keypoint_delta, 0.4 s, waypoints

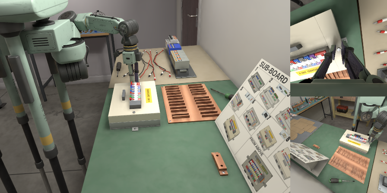R -86 445 1028, 0 100 0, 29 0 96, 16. Base. Camera 527, -3 47 88, 100 6 0

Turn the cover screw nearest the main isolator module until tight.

R501500495531500504468500494 B499500500
